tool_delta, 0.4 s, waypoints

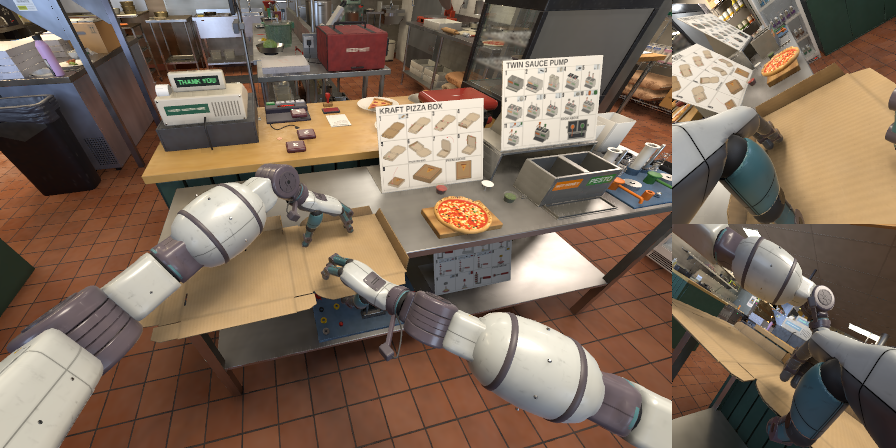R 5 595 417, -43 79 43, -55 -61 57, 57, tips 21 19 153, 30 96 154, 6 97 155. L -24 592 606, 2 100 3, -90 3 -44, 119, tips 21 15 151, 30 -130 153, 6 -129 153. Base. Head -11 42. Camera 612, 0 67 74, 100 0 0

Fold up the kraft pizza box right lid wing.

R497523480510500500492t500501500m500500500 L500502517496501500500t500497501i500500500m498497502 B500500500
